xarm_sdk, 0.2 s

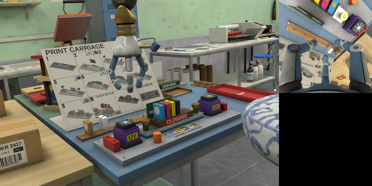R 493 271 129, 1 3 -100, -1 100 3, 53, tips 0 -34 147, 30 17 146, -30 17 146. Base. Camera -181 703 304, 80 -55 -24, -59 -81 -8
arm.set_servo_cartesian([493.4, 270.7, 128.9, 178.1, 0.5, -179.5])
arm.set_gripper_position(319)
arm.move_thumb(0.0, -34.0, 146.6)
arm.move_index(30.4, 17.4, 146.1)
arm.move_middle(-30.3, 17.4, 146.2)
base.move(0.0, 0.0, 0.0)

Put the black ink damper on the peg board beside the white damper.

arm.set_servo_cartesian([453.6, 230.4, 128.5, 178.9, -0.3, -179.5])
arm.set_gripper_position(313)
arm.move_thumb(0.0, -34.1, 146.6)
arm.move_index(29.9, 17.2, 146.2)
arm.move_middle(-30.2, 17.5, 146.2)
base.move(-0.1, 0.1, 0.0)
